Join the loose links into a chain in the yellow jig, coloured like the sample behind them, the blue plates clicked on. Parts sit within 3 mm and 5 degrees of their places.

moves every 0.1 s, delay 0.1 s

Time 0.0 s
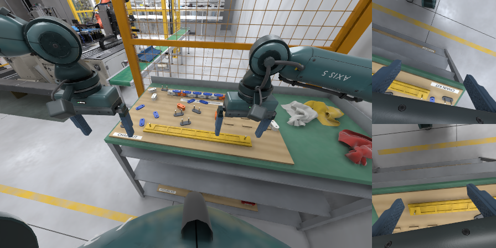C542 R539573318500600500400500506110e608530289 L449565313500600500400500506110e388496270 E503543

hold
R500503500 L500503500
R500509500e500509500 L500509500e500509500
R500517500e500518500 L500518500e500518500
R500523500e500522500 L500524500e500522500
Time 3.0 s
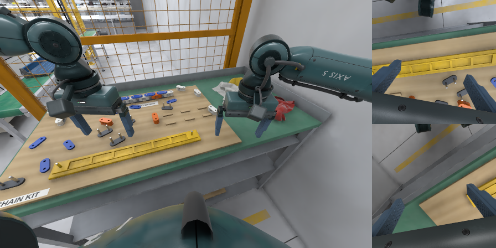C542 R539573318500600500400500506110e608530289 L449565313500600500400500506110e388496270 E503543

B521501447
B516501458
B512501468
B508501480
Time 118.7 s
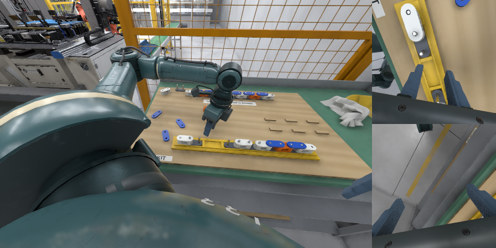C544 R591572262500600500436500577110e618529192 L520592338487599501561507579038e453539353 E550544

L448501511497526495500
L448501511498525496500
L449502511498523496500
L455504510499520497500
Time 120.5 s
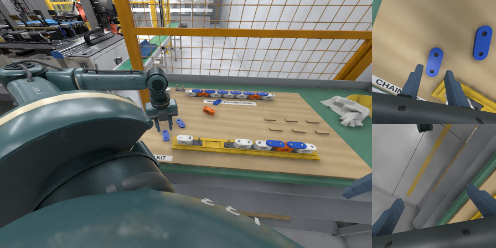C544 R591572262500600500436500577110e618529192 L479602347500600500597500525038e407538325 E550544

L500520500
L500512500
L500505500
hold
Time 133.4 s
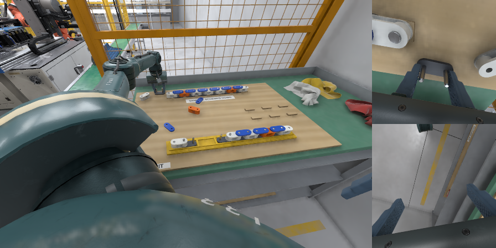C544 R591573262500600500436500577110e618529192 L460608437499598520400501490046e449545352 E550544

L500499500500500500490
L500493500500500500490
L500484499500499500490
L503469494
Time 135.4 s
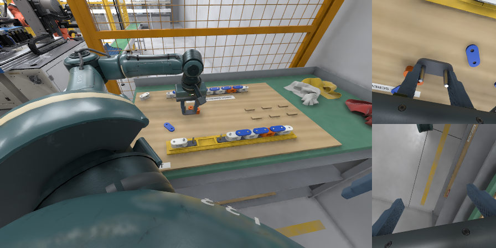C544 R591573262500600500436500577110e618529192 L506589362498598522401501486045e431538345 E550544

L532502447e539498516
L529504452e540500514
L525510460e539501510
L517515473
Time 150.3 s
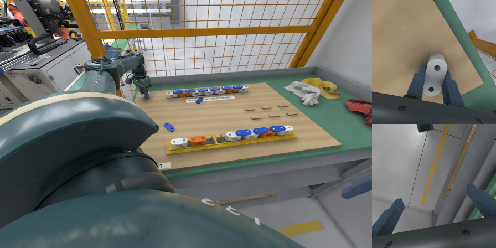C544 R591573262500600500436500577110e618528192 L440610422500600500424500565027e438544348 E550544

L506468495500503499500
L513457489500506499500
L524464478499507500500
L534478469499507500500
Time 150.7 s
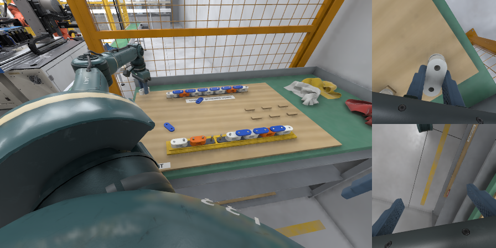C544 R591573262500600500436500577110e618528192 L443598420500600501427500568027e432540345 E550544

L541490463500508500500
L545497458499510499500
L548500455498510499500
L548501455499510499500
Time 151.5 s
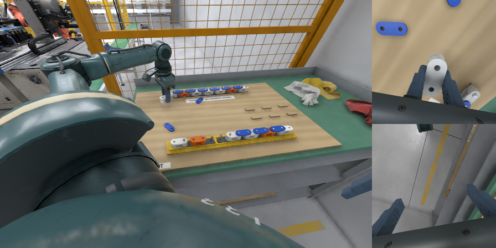C544 R591573262500600500436500577110e618528192 L480591386499600501449499586027e421539339 E550544

L548501455498512500500
Re499500500 L548502455499511500500e524497515
L547501456499510499500
L547499457499510499500
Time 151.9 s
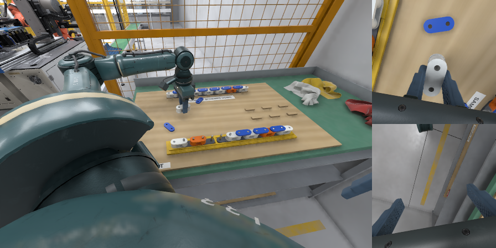C544 R591573262500600500436500577110e618528192 L501592366500600500465499594027e429539344 E550544

L546501457499509500500
L544501459500508500500
L539500464500507499500
L531500471499506499500
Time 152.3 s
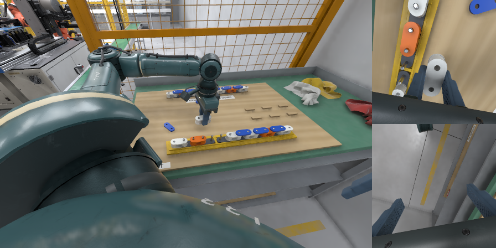C544 R591573262500600500436500577110e618528192 L521591348500600501478499598027e446538351 E550544

L522501480499504500500e524498505
Re501504500 L514502488500502500500e516495502
L507501494e509498501
hold
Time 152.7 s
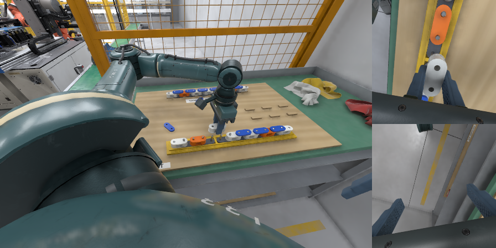C544 R591573262500600500436500577110e618529192 L531592338500600500484500599027e458537354 E550544

hold
hold
hold
L500509499
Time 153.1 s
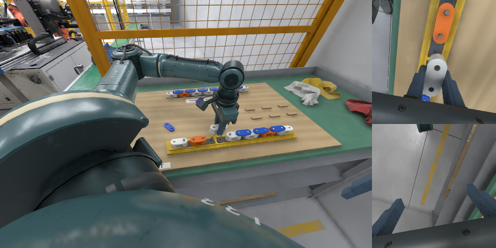C544 R591573262500600500436500577110e618529192 L532592337500600500485500599027e459537354 E550544

L500517498500500501500
L500516499
L501512500
L500513500
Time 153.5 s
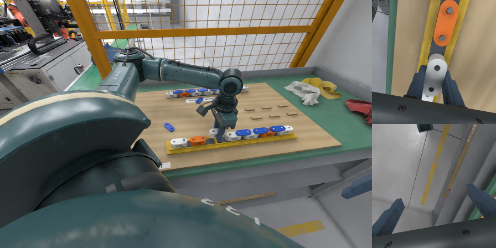C544 R591573262500600500436500577110e618529192 L532598337499600500485500599027e459539354 E550544

L500515500
L500514500
L499512499
L500509500
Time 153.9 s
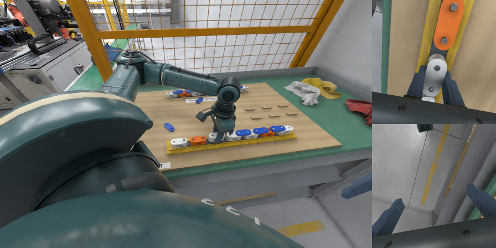C544 R591573262500600500436500577110e618529192 L532604337499600500485500599027e460541354 E550544

L500505500
L500502500
hold
hold
L500501500500501500511
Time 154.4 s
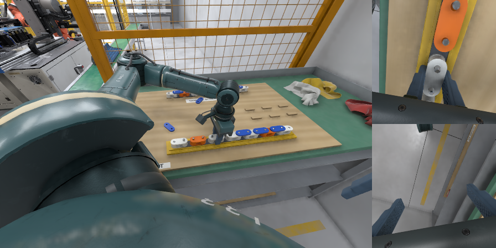C544 R591573262500600500436500577110e618529192 L532606337499600500484499599027e460542354 E550544

hold
hold
hold
L500496500
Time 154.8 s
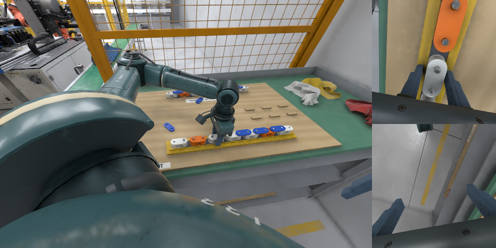C544 R591573262500600500436500577110e618529192 L532606337499600500485500599038e460542354 E550544

L500491500
L500482500
L500472500
L489471506500505501500
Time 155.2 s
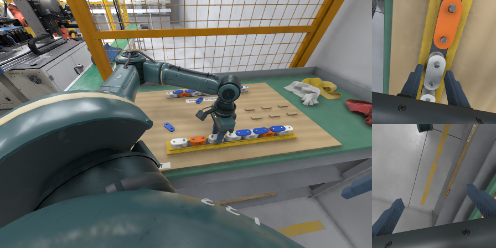C544 R591573262500600500436500577110e618529192 L532600337499600500485499599038e459541354 E550544

L469480515500515501500
L454490521500523500500
L449497522500527499500
L450500522499529500500
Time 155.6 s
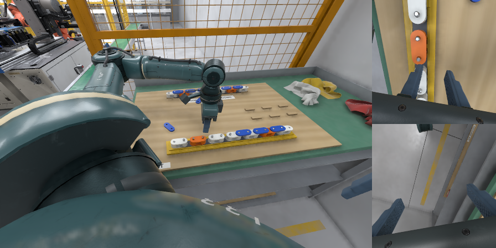C544 R591573262500600500436500577110e618529192 L517593344500600501511499599038e446538351 E550544

L451501523499530501500
L451502523500529500500
L452503522500527500500
L458504519500524500500
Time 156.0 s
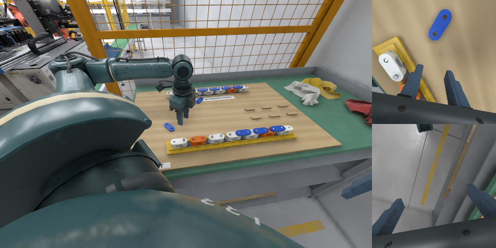C544 R591573262500600500436500577110e618529192 L495593354500600500552500586038e424539341 E550544

L466507515500519500500
Re500500501 L476510511501513501500e486503486
L487510506501507501500
L496507503500504500500
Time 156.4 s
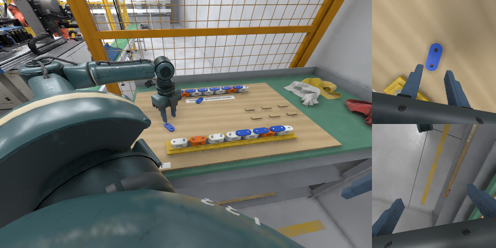C544 R591573262500600500436500577110e618529192 L482597360500600500571500570038e413539332 E550544

hold
L500501500
hold
hold
L500509500
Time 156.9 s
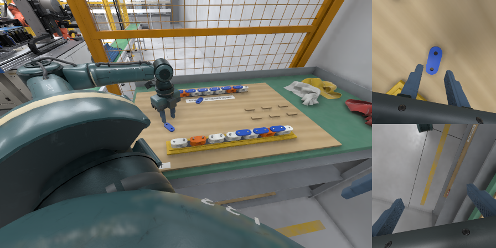C544 R591573262500600500436500577110e618529192 L482598360500600500573500568038e412539331 E550544

L499518500
L499524499
L500525499
L500520500
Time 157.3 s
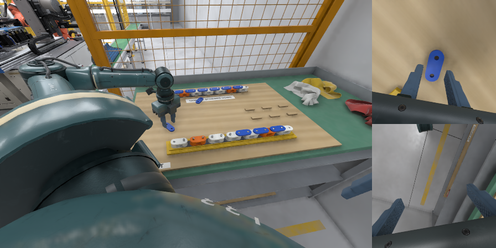C544 R591573262500600500436500577110e618529192 L481607360500600500573500568038e413539331 E550544

L500512500
L500505500
L500501500
hold
hold
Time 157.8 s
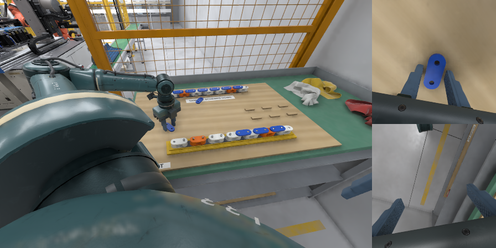C544 R591573262500600500436500577110e618529192 L481611360500600500573500568038e414539332 E550544

L500501500500500500462
hold
hold
hold
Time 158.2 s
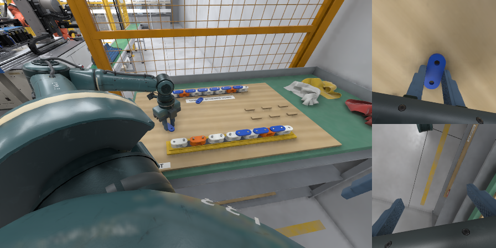C544 R591573262500600500436500577110e618529192 L481611360500600500573500568027e414539332 E550544

L500497500
L500490500
L502479498500495500500
L504468495500485500500
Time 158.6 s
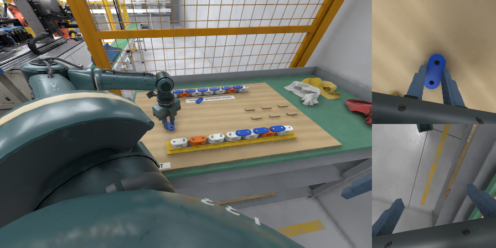C544 R591573262500600500436500577110e618529192 L481608360500600500572500569027e413539332 E550544

L511466488500477500500
L519473478500472500500
L525482470500470500500
L527491467499469500500
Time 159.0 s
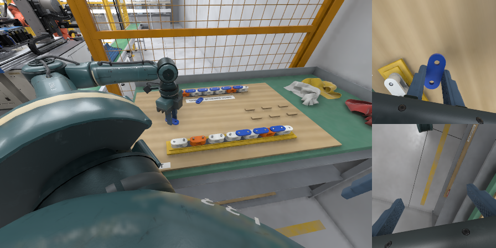C544 R591573262500600500436500577110e618529192 L488595353500600501543499590027e414539333 E550544

L527497467499469500500
L526500469499472500500
L522502473499477500500
L518504477499482500500
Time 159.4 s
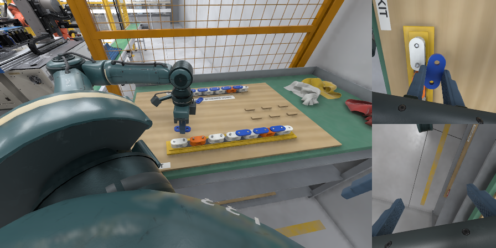C544 R591573262500600500436500577110e618529192 L499593339500600500501500600027e423539340 E550544

L513506484500488499500
L507507492500493499500
L502506497
L500503500500499500500
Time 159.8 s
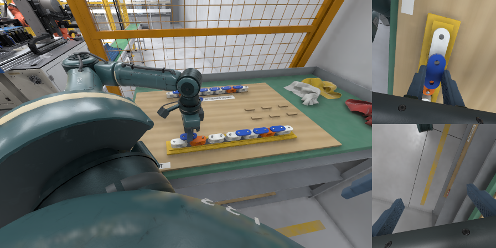C544 R591573262500600500436500577110e618529192 L504596333500600500485500599027e429539344 E550544

L500501500
hold
hold
L500501500
L500503500499500500500
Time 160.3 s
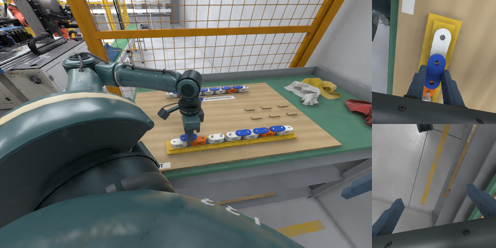C544 R591573262500600500436500577110e618529192 L504597333500600500485500599027e430540344 E550544

L500505500
L500508500
L500510500
L500511500
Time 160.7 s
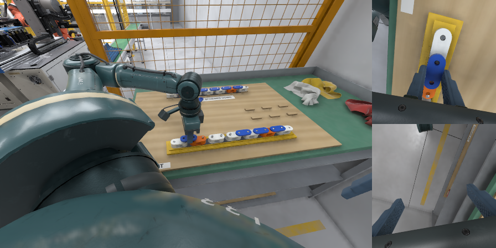C544 R591573262500600500436500577110e618529192 L504599333500600500485500599027e430540344 E550544

L500510500
L500513500
L500513500
L500512500
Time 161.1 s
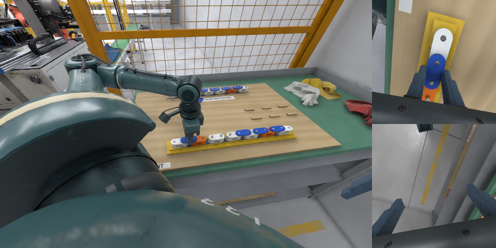C543 R591573262500600501436500577110e618530192 L504601334500600500485500599027e430540345 E550544

L499507500
L499502500
L500499500
L500497500
L500498500
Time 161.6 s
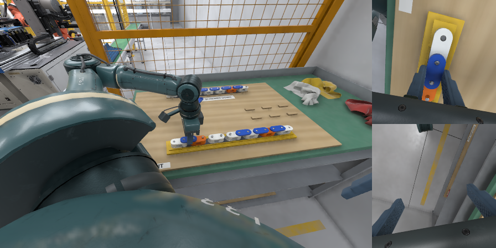C544 R591573262500600500436500577110e618529192 L504600333500600499485501599027e430540344 E550544

hold
L500500500
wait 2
L500500500500500500511
hold
